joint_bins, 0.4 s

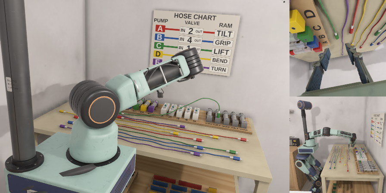R joints -140 -74 -114 72 -17 66 89, 617 113 879, -8 72 -69, -99 -12 -1, 50. Torso joints 296. Camera -521 -281 1295, 92 24 -31, 28 -96 7

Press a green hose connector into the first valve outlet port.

126 119 125 129 128 120 128 93 128
